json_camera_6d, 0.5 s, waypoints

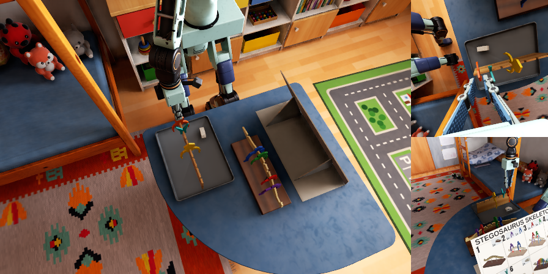R -105 -89 890, 0 42 91, 35 85 -39, 22. Base. Camera 949, 0 -41 -91
{"arm": {"position": [-0.105, -0.089, 0.890], "rotation": [0.936, -0.320, 0.147, 0.353, 0.851, -0.389], "gripper": 0.022}, "base": [0.000, 0.000, 0.000]}

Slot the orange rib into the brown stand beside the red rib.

{"arm": {"position": [-0.104, -0.074, 0.927], "rotation": [0.936, -0.319, 0.149, 0.352, 0.851, -0.390], "gripper": 0.022}, "base": [0.000, 0.000, 0.000]}
